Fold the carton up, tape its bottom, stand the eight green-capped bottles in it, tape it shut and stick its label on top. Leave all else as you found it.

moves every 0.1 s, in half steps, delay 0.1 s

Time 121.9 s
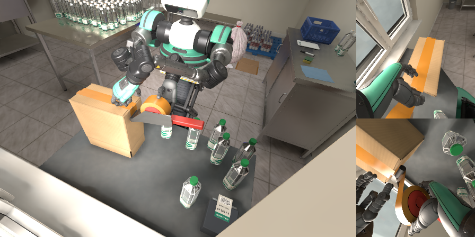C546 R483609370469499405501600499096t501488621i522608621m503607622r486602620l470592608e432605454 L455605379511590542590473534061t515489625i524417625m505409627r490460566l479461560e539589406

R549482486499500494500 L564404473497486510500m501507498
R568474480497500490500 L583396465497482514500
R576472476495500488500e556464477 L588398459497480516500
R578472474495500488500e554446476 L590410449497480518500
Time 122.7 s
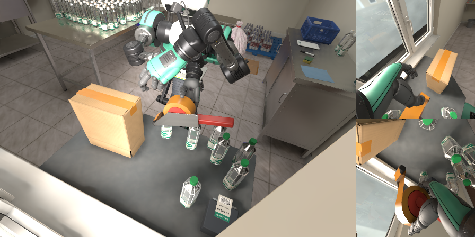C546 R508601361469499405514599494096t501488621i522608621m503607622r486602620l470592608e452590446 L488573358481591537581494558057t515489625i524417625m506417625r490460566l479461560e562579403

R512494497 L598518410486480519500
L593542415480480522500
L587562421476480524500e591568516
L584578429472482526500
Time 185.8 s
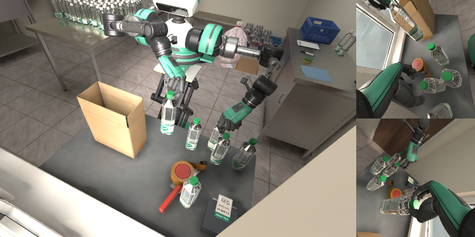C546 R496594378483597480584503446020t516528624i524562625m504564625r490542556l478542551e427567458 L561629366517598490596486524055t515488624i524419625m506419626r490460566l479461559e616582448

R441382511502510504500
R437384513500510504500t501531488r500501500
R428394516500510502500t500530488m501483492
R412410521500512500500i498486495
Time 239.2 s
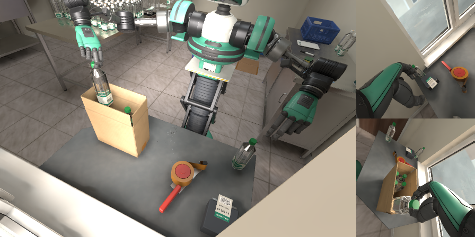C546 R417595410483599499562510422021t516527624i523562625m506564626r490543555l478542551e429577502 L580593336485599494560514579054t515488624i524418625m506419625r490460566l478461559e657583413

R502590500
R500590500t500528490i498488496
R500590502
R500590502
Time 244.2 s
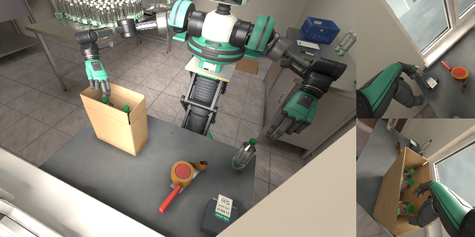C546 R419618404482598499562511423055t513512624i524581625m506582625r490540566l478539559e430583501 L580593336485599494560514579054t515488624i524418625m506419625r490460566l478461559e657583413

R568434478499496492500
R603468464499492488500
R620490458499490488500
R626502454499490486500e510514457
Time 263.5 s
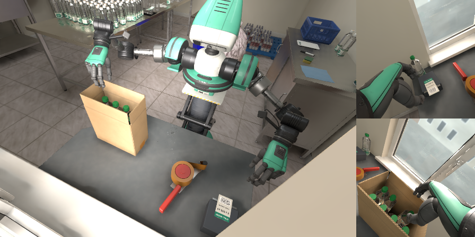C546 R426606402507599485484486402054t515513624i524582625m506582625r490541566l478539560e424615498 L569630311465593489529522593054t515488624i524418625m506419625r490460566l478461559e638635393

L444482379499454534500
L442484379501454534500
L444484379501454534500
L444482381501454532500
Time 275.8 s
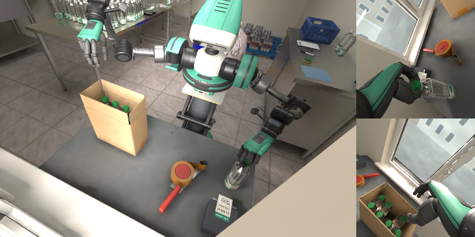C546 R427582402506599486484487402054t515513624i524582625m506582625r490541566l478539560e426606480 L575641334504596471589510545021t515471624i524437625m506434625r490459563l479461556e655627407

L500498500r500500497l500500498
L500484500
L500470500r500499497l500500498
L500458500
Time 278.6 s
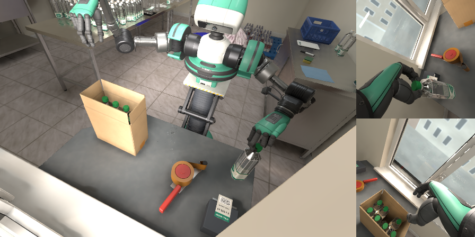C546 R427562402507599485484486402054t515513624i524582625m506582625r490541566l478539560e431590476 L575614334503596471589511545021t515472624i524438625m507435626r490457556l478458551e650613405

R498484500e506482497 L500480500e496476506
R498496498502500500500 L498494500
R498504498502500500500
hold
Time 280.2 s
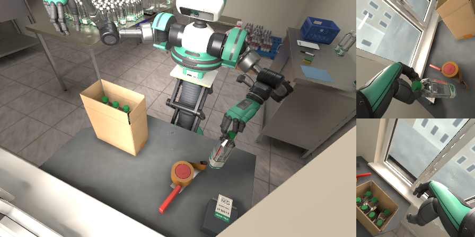C546 R398559414506599485484487402054t515513624i524582625m506582625r490541566l478539560e401586488 L546610346503596471589511544021t515472624i524438625m507435626r490457556l478458551e618608418

B501453499
B501461499
B500473500
B500485500
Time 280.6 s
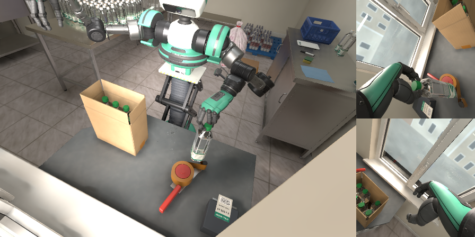C546 R381559420507599485483486402054t515513624i524582625m506582625r490541566l478539560e388586494 L530610352503596471589510544021t515472624i524438625m507435626r490457556l478458551e605608423

hold
hold
hold
hold
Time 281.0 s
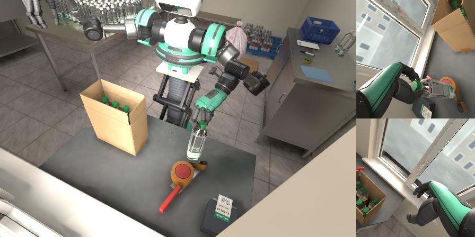C546 R379559422506599485483487402054t515513624i524582625m506582625r490541566l478539560e385586495 L527610353503596471589511544021t515472624i524438625m507435626r490457556l478458551e601608424

hold
hold
hold
hold
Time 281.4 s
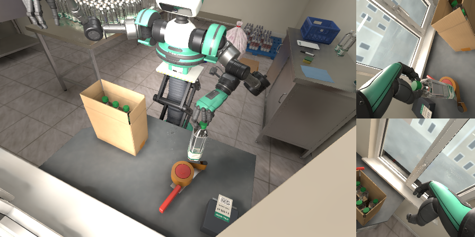C546 R379559422506599485483487402054t515513624i524582625m506582625r490541566l478539560e385586495 L527610353503596471589511544021t515472624i524438625m507435626r490457556l478458551e602608424

R502502500 L500492502
R502526502e490512529 L481472510500502500500
R502556502e484528549 L458446521500506500500
R500586504e485550559 L435420531500508500500
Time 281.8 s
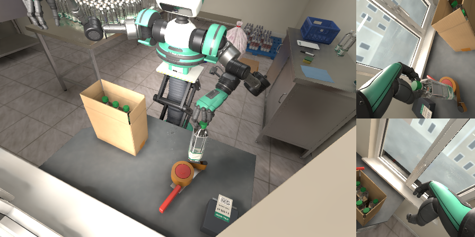C546 R380560421506599485484486402054t515513624i524582625m506582625r490541566l478539560e384587497 L526609354503596471589511544021t515472624i524438625m507435626r490457556l478458551e601608424

R500602504 L423406534500508500500
R504612502 L419400535500508500500
R506614500 L421400536500510500500
R506612500e503554562 L421400536498510500500
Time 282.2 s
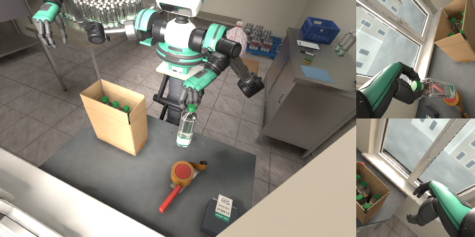C546 R380580422506599485483486402054t515513624i524582625m506582625r490541566l478539560e382597509 L512592360502596471592510539021t515472624i524438625m507435626r490457556l478458551e587604413

R506606502500500502500e507550557 L421398536498510502500
R504590502 L421400536500510502500
R502566502 L421398536500510502500
R502536502 L419404537500510500500
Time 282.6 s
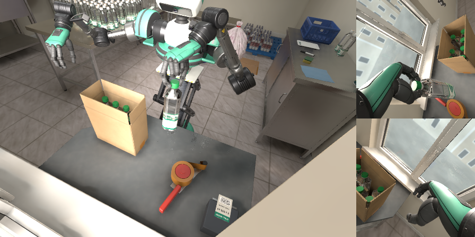C546 R381601422506599485484486402054t515513624i524582625m506582625r490541566l478539560e383607520 L496573366499596471594511532021t515472624i524438625m507435626r490457556l478458551e570593405

R502514502 L412410539498510500500
L404428544498512500500
L396446548498512502500
L388470549500514502500
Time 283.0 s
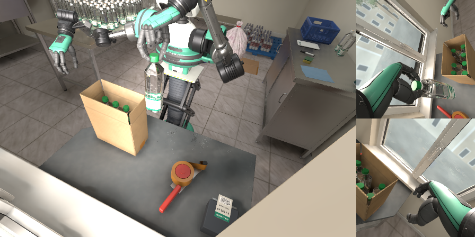C546 R381606422506599485483486402054t515513624i524582625m506582625r490541566l478539560e383608523 L479556374498596471596510525021t515472624i524438625m507435626r490457556l478458551e552578404

L383488551500514502500t504471489m498517492
L383502553500514502500e442470517
L383506553498514502500e454458522
Re500498500 L387510551500514502500e450462526
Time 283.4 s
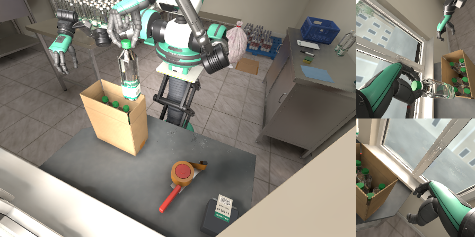C546 R381606422506599485483486402054t515513624i524582625m506582625r490541566l478539560e383609523 L452554385495596472598510515021t517472624i524438625m505436625r490457556l478458551e535569408

L390508549500514502500t501470488e435472531
L406508542500512502500
L427504532498508502500
L460504517
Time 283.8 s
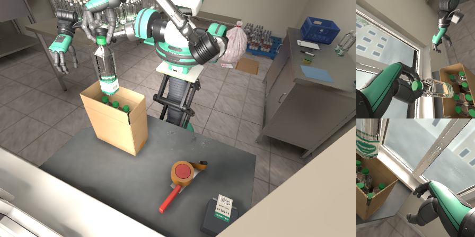C546 R381605422506599485483486402054t515513624i524582625m506582625r490541566l478539560e384607523 L433556394492596472599510507020t517472624i525438625m505436625r490457556l478458551e525565413

L485498507500502502500
hold
hold
Lt499471488i497513495m501517491
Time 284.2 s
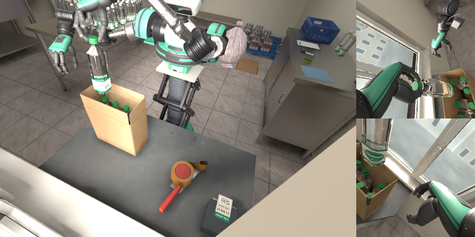C546 R381606422506599485483486402054t515513624i524582625m506582625r490541566l478539560e384608523 L428557396491596472599510505020t517471624i525438625m505435626r490457556l478458551e521565415

L502496502
L500500500
L498522498502502496500
L495546494504504494500t501470488m499519491
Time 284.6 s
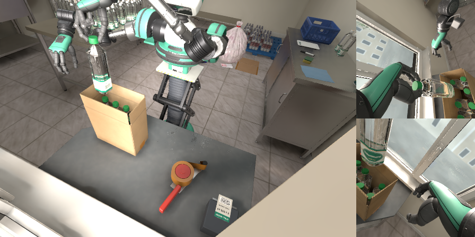C546 R381606422506599485483486402054t515513624i524582625m506582625r490541566l478539560e384608523 L428557396491596472599511505020t516471624i524438625m506434626r490457556l478458551e521565415

L491564491505506492500t501469488m499520491
L489566489505506492500t501469487i497514495
L489566491
L491568489
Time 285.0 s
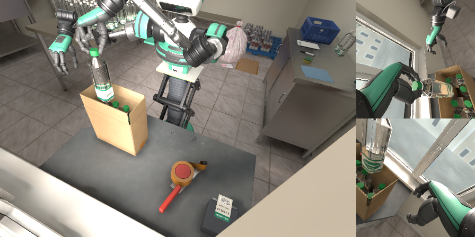C546 R381606422506599485483486402054t515513624i524582625m506582625r490541566l478539560e384608523 L426568394495597475600506502020t515471624i524438625m505434626r490457556l478458551e520571414

L493568489
L493572489
L497580494t502470488i497513496e517546485
L498588498e521550486
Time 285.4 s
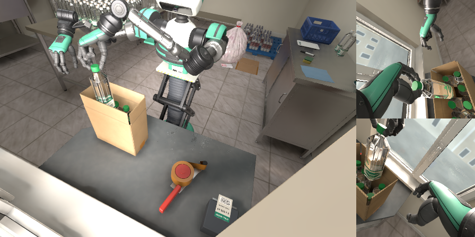C546 R381606422506599485483486402054t515513624i524582625m506582625r490541566l478539560e384608523 L424585391496597476600505501020t515471624i524439625m505434626r490457556l478458551e523582411

L500592500e521554488
L500588502t502471489m500519491e519554494
L502594504e520554496
L504592504t501473490i498512496
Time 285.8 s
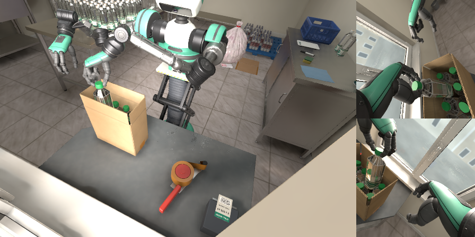C546 R381606422506599485483486402054t515513624i524582625m506582625r490541566l478539560e383608523 L424602391496597476600505501020t515471624i524438625m505434626r490457556l478458551e526591409

L504592504m500518492
L504592504498500500500t501473490i498511496
L502590504
L504586504498500500500
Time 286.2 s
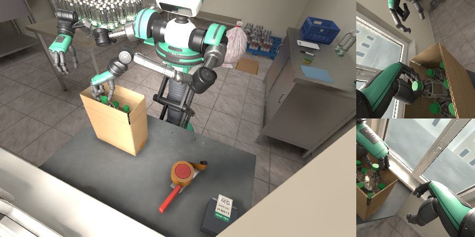C546 R381606422506599485483486402054t515513624i524582625m506582625r490541566l478539560e383608523 L424621391495597476600505501020t515472624i525439625m506434626r490457556l478458551e530601409

L504566504t501474490i497510496m499517492
L502544504498500500500
L502528502
L502524500t502472489i497512496m500519491
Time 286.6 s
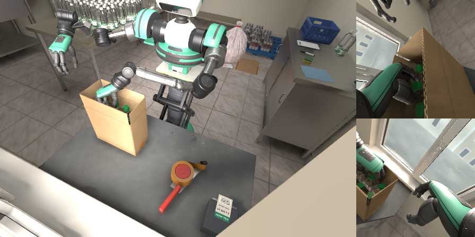C546 R381606422506599485483486402054t515513624i524582625m506582625r490541566l478539560e383608523 L424635392495597475600505501020t514472624i524439625m505434626r490457556l478458550e532609411

L502514500t502470488i497513496
Lt502469487i498513495m500520490
hold
Lt502470488
L502500500
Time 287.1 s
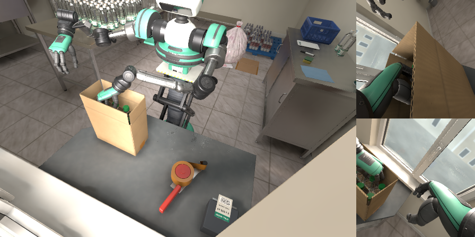C546 R381606422506599485483486402054t515513624i524582625m506582625r490541566l478539560e383608523 L424639392495597475600505501020t515471624i524439625m505435625r490457556l478458550e533610411

Rt500495500i500504500m500504500 L502502500t501484495i498507498m501510496
Lt500499500i499500500m500501500
Lt500501500i500499500m500499500
Lt500501500i500499500m500499500
Lt500502500i500498500m500498500
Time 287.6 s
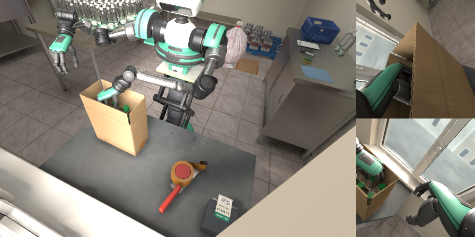C546 R381606422506599485483486402062t515509624i524585625m506585625r490541566l478539560e383608523 L424639392495597474600505501023t514473624i524437625m505433626r490457556l478458550e533610411

Lt500503500i500498500m500498500
Lt500506500i500491500m500494499r500502503l500501503
Li499490500m501494499r500501503
Li499493500m502495499r500502507l501502506
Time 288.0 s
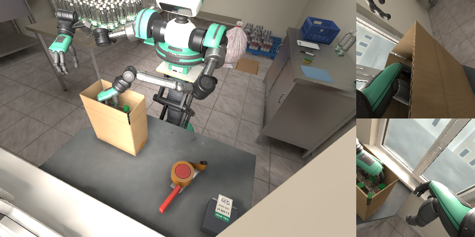C546 R381606422506599485483486402062t515508624i524585625m506585625r490541566l478539560e383608523 L424639392495597474600505501030t514476624i525433625m505429626r490457557l478459551e533610411

Lt501501500i499498500m501500500l501501503
Li500501500m501502500r500500504
Lr500500502l500500502
L500498500r500500502l500500503
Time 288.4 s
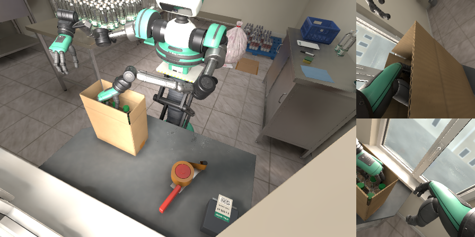C546 R381606422506599485483486402062t515508624i524585625m506585625r490541566l478539560e383608523 L424639392495597474600505501038t515479624i524427625m506426625r490459563l479460556e533610411

L502496502m500501500l500500504
R506500497500492502500 L504482504l500500504
R515500489500482504500 L507458507r500501501l501500504e505478490
R530500482499468510500 L511430511l500500501
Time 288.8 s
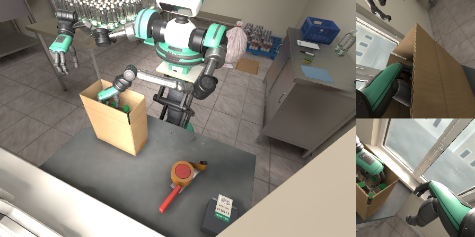C546 R382606422506599485487486402062t515508624i524585625m506585625r490541566l478539560e384608523 L425637393495597474600505501037t515479624i524427625m506427625r490459565l479461560e533610411

R544498476499456514500 L515410517l500500499
R555500468499446516500 L513396517
R561502465499438518500 L507390509
R563502461498434520500 L512402499504494502500
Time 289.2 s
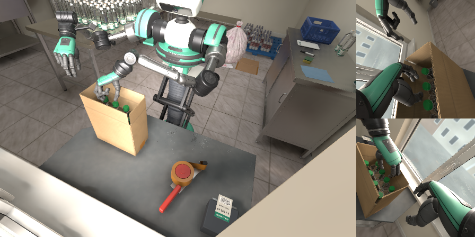C546 R391606416501599486519486403062t515508624i524585625m506585625r490541566l478539560e384610516 L428619395495596474600505501037t515479624i524427625m506427625r490460566l478461560e534603409

R563500461498434520500 L525424490511484507500
R565500461498434520500 L546454482519472510500
R567500461498432520500 L564480473525462514500
R563500465498436520500 L577496470531454517500e573524488
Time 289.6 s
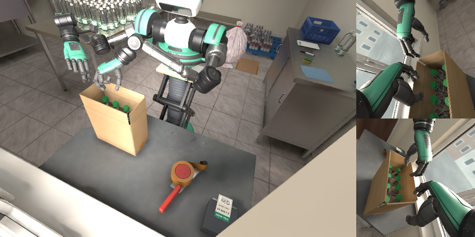C546 R403606409494598483562490422062t515508624i524585625m506585625r490541566l478539560e387610502 L433606394493598482598510515037t515479624i524427625m506427625r490460566l478461560e535597407

R555500468499442518500 L585502467535448519500
R544500474499452514500 L587502467537446519500
R534500481497464510500 L587504467537444519500
R521500490498478506500 L587502467537446519500
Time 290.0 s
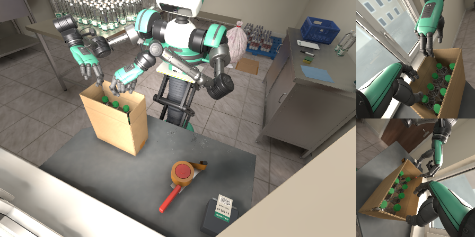C546 R413606402490597479587499451062t515508624i524585625m506586625r490541566l478539560e391608489 L450606388482598501585514551037t515479624i524427625m506427625r490460566l478461560e551603405

R510500497500490504500 L589502469537446519500
L585502471535448517500
L576504474531452515500
L562502479525462512500
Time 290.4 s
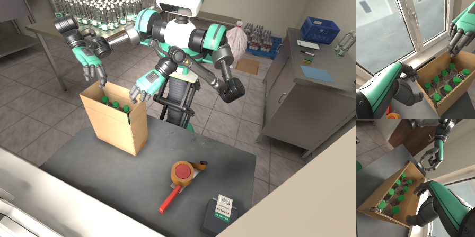C546 R415606402489597478591501458062t515508624i524585625m506586625r490541566l478539560e393607486 L466606382466593516558508581037t515479624i524427625m506427625r490460566l478461560e567609408

L547502484519472510500
L529500490514482505500
L512500495
L502500500502498500500
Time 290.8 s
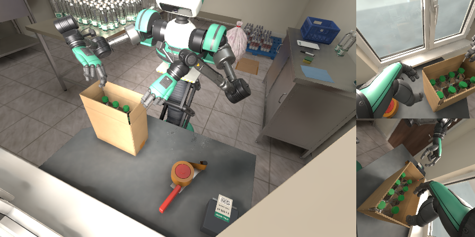C546 R415606402489597478591500457062t515508624i524585625m506586625r490541566l478539560e393607486 L475606379457588520543500590037t515479624i524427625m506427625r490460566l478461560e575612411

hold
R500500500
hold
Rt500495500i500507499m500503500r500499501
Rt499480498i500522494m500515497r499500513l501498505
Rt499467492i498536487m499529492r496523541l499506529
